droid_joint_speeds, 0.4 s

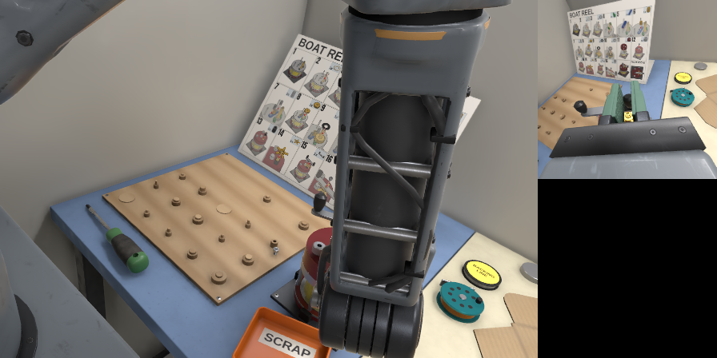R joints 41 41 128 116 77 10, 483 -152 178, 92 36 -14, 36 -93 1, 14. Torso joints 519. Base. Camera 58 -277 455, 70 49 -52, 64 -75 15

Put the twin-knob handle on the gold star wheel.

[-0.09, 0.07, 0.20, 0.81, 0.33, -0.28, 0.91, 0.000, 0.000, 0.000, 0.000]
